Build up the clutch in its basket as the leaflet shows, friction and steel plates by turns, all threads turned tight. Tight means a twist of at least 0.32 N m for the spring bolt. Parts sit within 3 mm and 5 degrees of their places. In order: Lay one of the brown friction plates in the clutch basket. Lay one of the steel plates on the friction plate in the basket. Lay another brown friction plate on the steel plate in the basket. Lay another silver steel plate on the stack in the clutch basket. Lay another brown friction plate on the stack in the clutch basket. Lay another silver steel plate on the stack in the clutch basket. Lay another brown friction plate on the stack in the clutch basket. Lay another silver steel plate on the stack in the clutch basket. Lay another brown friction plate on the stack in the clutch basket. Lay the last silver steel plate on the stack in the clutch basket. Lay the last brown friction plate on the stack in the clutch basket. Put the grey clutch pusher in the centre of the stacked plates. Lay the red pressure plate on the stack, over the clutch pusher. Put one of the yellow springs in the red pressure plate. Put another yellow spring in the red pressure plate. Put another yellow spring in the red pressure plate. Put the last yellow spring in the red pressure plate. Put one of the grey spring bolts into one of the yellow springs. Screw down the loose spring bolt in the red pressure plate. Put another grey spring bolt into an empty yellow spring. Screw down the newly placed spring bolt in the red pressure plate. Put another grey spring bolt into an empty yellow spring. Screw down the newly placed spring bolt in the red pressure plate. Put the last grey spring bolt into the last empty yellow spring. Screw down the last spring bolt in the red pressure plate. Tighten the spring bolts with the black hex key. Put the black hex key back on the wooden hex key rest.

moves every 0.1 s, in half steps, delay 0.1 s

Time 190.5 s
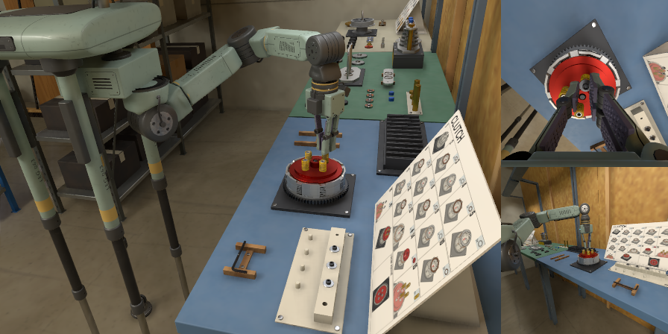C529 R540612486500600500578500438015e492561563

R500502500500380500500e502502499
R501502497500388500500
R499502498500426500500
R500500500500472500500
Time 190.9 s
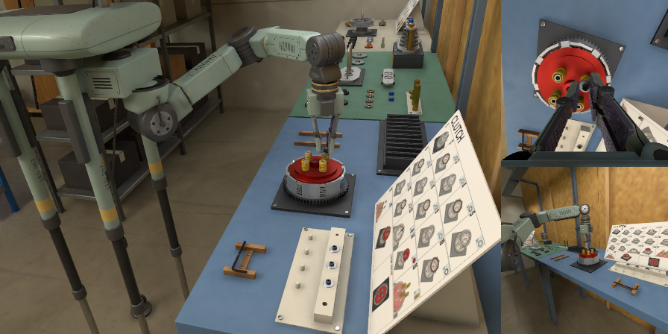C529 R540612486500600500599500515015e492559562

hold
R500500500
R500500500500510500492
R500498500500550500500
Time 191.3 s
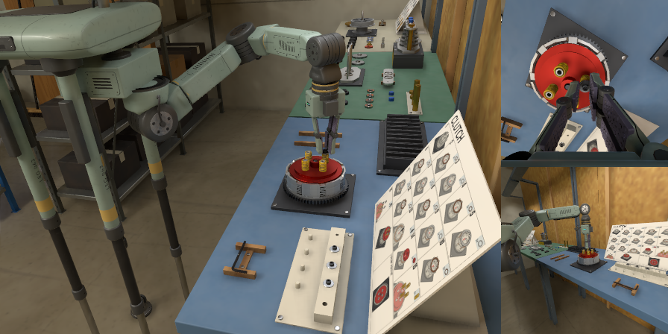C529 R539612486500600500598500519015e492560562

R501500502500594500500
R501502502500616500500e517544506
R499502503500622500500
R501502502500622500497
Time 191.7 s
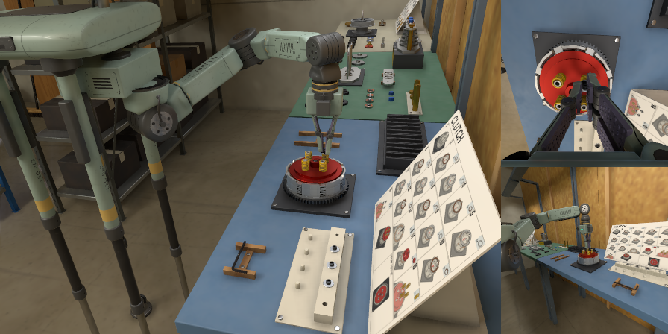C529 R540612486500600500589500455006e495567563

R501502502500620500500
R501502502500622500500e504512500
R501502502500620500500e502504499
R503502501500622500500
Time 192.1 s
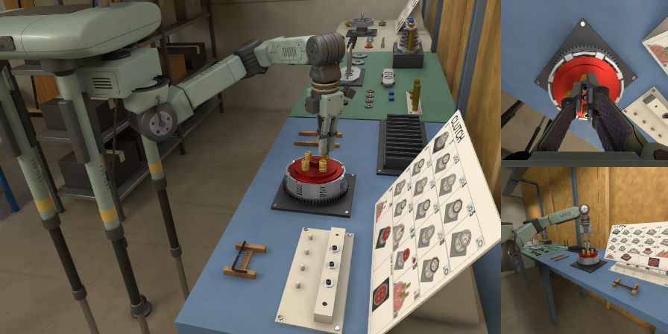C529 R540612487500600500522500402005e496570564

R502502499500624500500e501498497
R502502499500620500500
R502502499500620500500e501496497
R502502499500620500500e501496497
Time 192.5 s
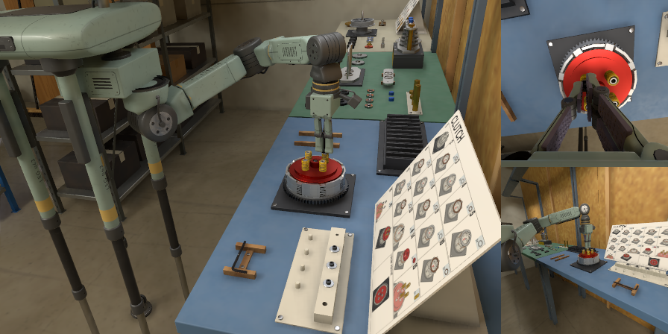C529 R540612487500600500438500422005e496571563

R502502499500622500500
R501502497500622500500e499496498
R501502497500620500500
R499502498499622498500e500498500
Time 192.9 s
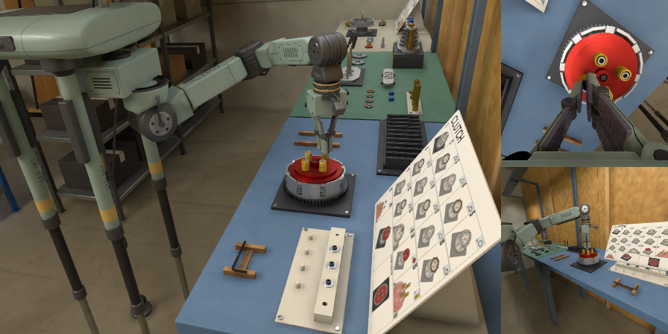C529 R540612486500600500400500498005e497571563

R499502498500622500500e500498500
R499502498500622500500
R499502498500620500500e502504499
R499502498500622500500e498496501
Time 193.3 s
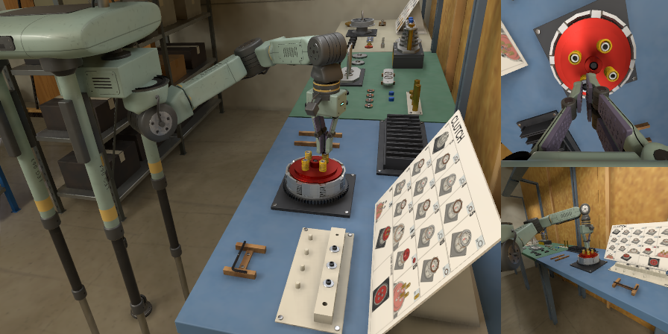C529 R540612486500600500435500576005e497571563

R497502499500622500500
R497502499500622500500e498496501
R497502499500622500500
R498502501500620500500
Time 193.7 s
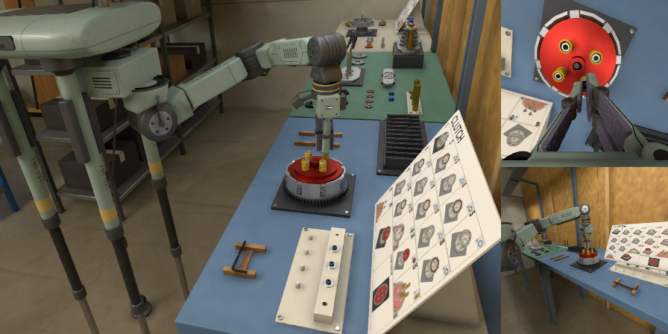C529 R540612486500600500529500596005e497571563

R498500501500604500509
R500500500500522500500e498500501
R500498500500434500500
R502498499500388500500
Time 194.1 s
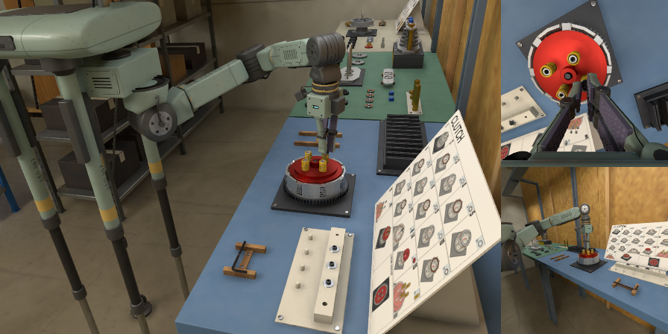C529 R540612486500600500556500583014e497572563

R502498499500378500500
R503498501500378500500
R503500501500378500500
R503500501499378498500
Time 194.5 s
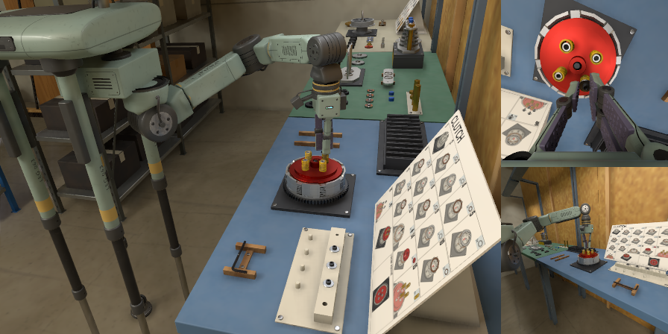C529 R540612486500600500472500596015e495565562

R500500500499380498500e489478502
R499500503498380501500e495490503
R501500502498380501500e497494502
R501500502500380500500e498500501
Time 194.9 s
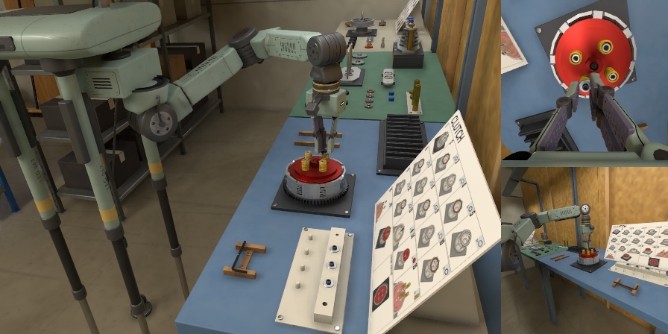C529 R540612486500600500408500540015e493562562

R501500502500380500500e498500501
R499500503500378500500e503506501
R499500503500378500500
R498500501500378500500e499502503
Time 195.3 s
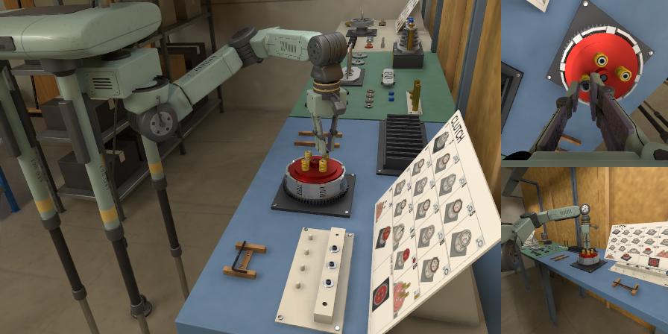C529 R540612487500600500416500445015e493562563

R498498501500378500500e498498501
R498500501500378500500e503508501
R498500501500380500500e498498501
R497500499500380500500e503506501
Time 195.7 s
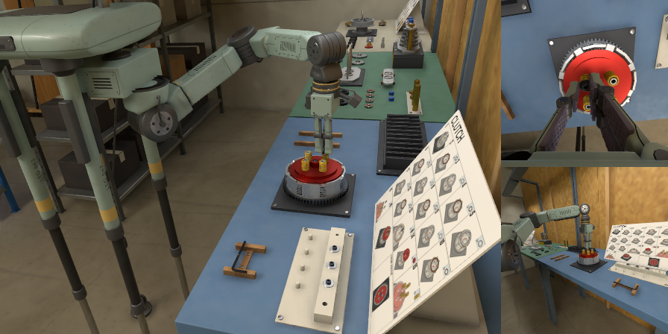C529 R540612487500600500490500400015e493562563

R497500499500380500500
R499502498500380500500e500500500
R500500500500380500500e502500499
R499500498500378500500e504508500
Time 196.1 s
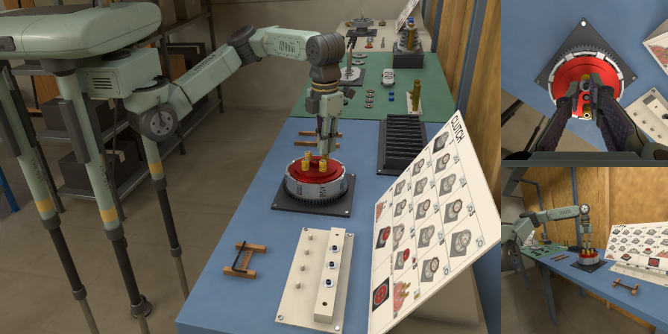C529 R539612487500600500562500422015e493562563

R499502498500378500500e500500500
R499502498500378500500
R500502500500386500500
R500500500500426500500
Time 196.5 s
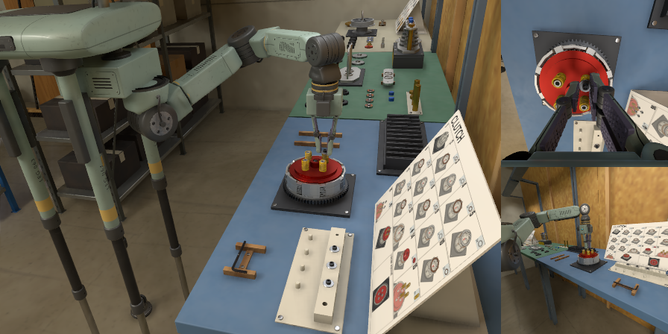C529 R539612486500600500600500498015e491558562

R499500498498474501500
hold
R500500500500500500500
hold
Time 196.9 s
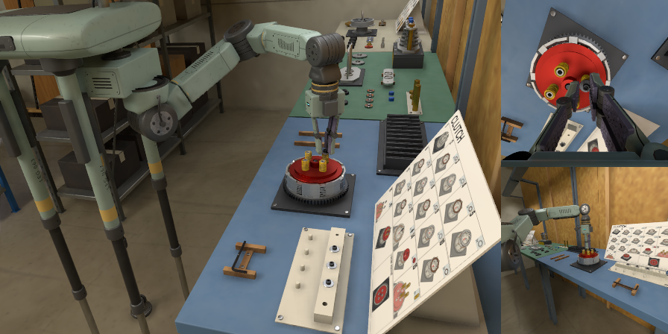C529 R539612486500600500598500520015e491557562

R500500500500508500491
R501500502500550500500
R501500502500594500500
R501500502500616500500e517544506
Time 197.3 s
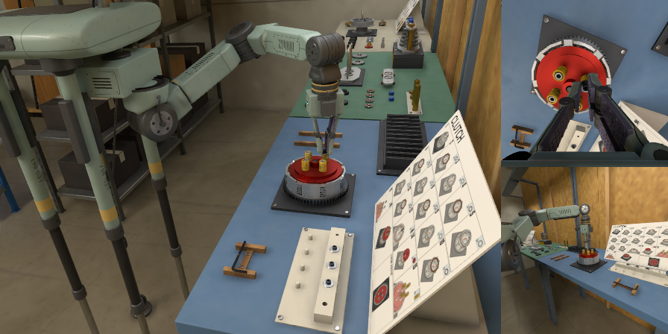C529 R540612486500600500599500485006e492560563

R501502502500620500500
R501502502500620500500
R501502502500622500500
R501502502500620500500
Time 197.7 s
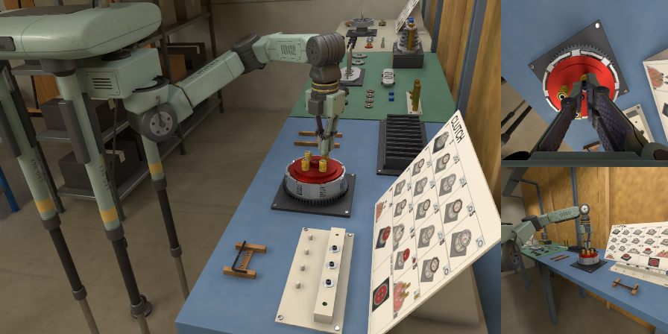C529 R540612487500600500552500415005e495569563

R501502502500622500500e507518500
R503502501500622500500e503504498
R502502499500620500500
R502502499500620500500e499496498
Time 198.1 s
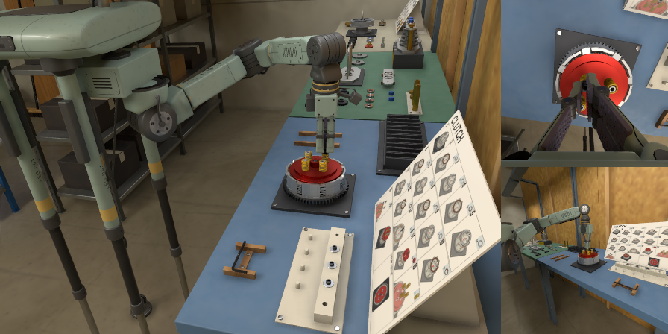C529 R540612487500600500468500405005e497572563

R502502499500624500500
R502502499500620500500e500500500
R502502499500620500500e498496501
R501502497500622500500
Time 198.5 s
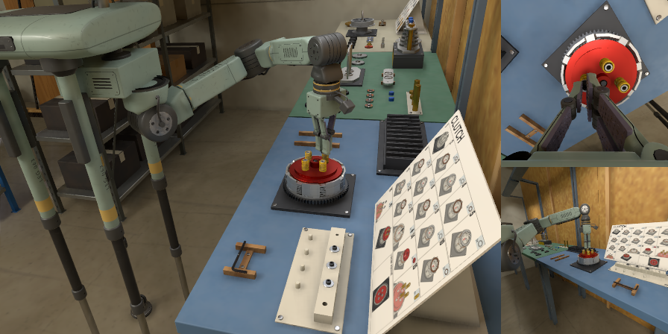C529 R540612486500600500406500466005e496571563

R501502497500620500500e499496498
R501502497500620500500
R499502498499622498500e502502499
R499502498500620500500e498494501
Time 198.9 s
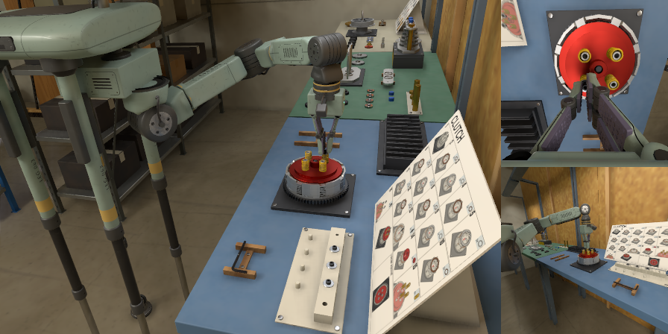C529 R540612486500600500414500551005e497572563

R499502498500622500500
R499502498500624500500e498496501
R499502498500622500500e498498501
R497502499500624500500e499504503
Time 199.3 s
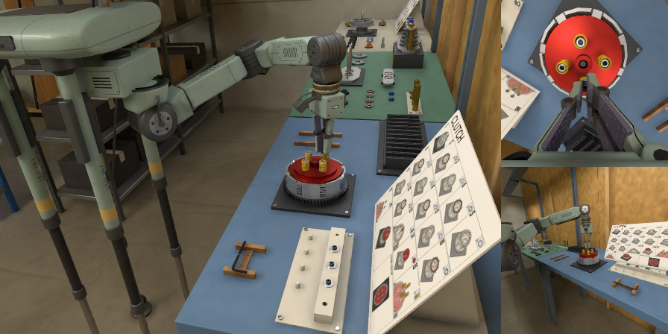C529 R540612486500600500486500599005e497571563

R497502499500620500500e498498501
R498502501500620500500
R498502501500606500509
R500500500500524500500e500500500
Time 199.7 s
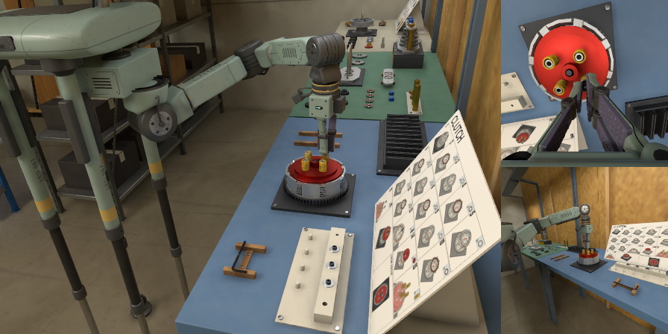C529 R540612486500600500564500577006e497573563

R502498499500434500500
R502496499500388500500
R502498499500380500500
R502500499498380501500
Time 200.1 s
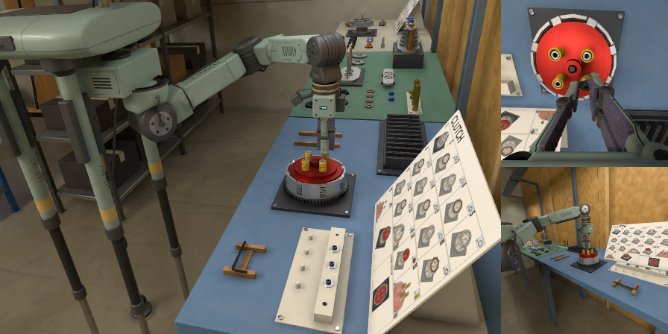C529 R540612486500600500495500600015e495567563

R501500502498378501500
R501500502500378500500
R501500502500380500500e495488499
R501498502500378500500e501504502
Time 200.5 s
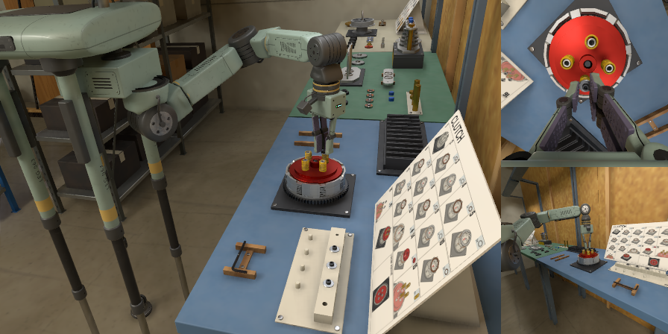C529 R540612486500600500426500568015e493562562

R501500502500378500500e502508503
R501500502500380500500
R501500502500378500500e498500504
R499500503500378500500e499502503
